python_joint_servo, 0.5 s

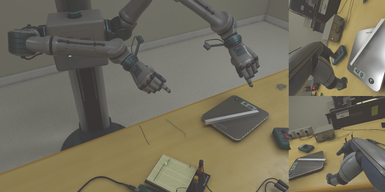R joints 111 1 79 87 36 51 -56, 540 294 902, 12 79 -60, 99 -9 9, 36, tips 15 10 122, 15 85 123, 6 36 87, -9 31 78, -18 33 70. L joints 158 27 -30 78 20 -27 -58, 582 596 903, 13 41 -90, -99 9 -10, 36, tips 15 -10 122, 15 -85 122, 7 -36 87, -8 -31 78, -18 -32 70. Torso joints 585. Camera 1261 49 1431, -77 18 -61, 23 97 -1
right.servo_j([1.942, 0.019, 1.378, 1.524, 0.630, 0.892, -0.984])
right.gripper.move(0.036)
right.move_thumb(0.015, 0.010, 0.122)
right.move_index(0.015, 0.085, 0.123)
right.move_middle(0.006, 0.036, 0.087)
right.move_ring(-0.009, 0.031, 0.078)
right.move_little(-0.018, 0.033, 0.070)
left.servo_j([2.761, 0.468, -0.519, 1.361, 0.352, -0.478, -1.010])
left.gripper.move(0.036)
left.move_thumb(0.015, -0.010, 0.122)
left.move_index(0.015, -0.085, 0.122)
left.move_middle(0.007, -0.036, 0.087)
left.move_ring(-0.008, -0.031, 0.078)
left.move_little(-0.018, -0.032, 0.070)
torso.move(0.585)

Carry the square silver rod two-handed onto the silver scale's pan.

right.servo_j([1.943, 0.019, 1.378, 1.525, 0.630, 0.893, -0.983])
right.move_thumb(0.015, 0.009, 0.122)
right.move_middle(0.006, 0.036, 0.086)
left.servo_j([2.772, 0.461, -0.525, 1.372, 0.352, -0.484, -1.005])
left.move_index(0.015, -0.085, 0.123)
left.move_middle(0.006, -0.036, 0.086)
left.move_little(-0.018, -0.032, 0.071)
